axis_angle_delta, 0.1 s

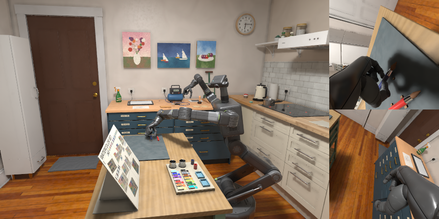R 356 -421 283, -1 0 -100, 98 -19 0, 32, tips 15 14 124, 15 79 125, 7 44 74, -10 41 66, -22 39 59. L 665 98 24, -12 53 -84, -98 -22 0, 1, tips 18 -35 106, 19 -58 108, 6 -44 69, -10 -40 61, -20 -39 55. Base. Camera 444 1613 632, 7 -97 -23, -100 -7 0

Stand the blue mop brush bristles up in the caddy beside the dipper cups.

right position: 0.0 0.0 0.0; gripper: 3.2; thumb: 0.0 0.0 0.0; index: 0.0 0.0 0.0; middle: 0.0 0.0 -0.1; ring: 0.0 0.0 0.0; little: 0.0 0.0 0.0
left position: -1.8 2.1 4.4; rotation: -0.99 -0.06 -0.15 5.1; gripper: 0.0; thumb: 0.0 -0.2 -0.1; index: 0.1 0.4 -0.2; middle: 0.0 0.0 -0.3; ring: 0.0 0.0 -0.2; little: 0.0 -0.1 -0.2
base: 0.0 0.0 0.0
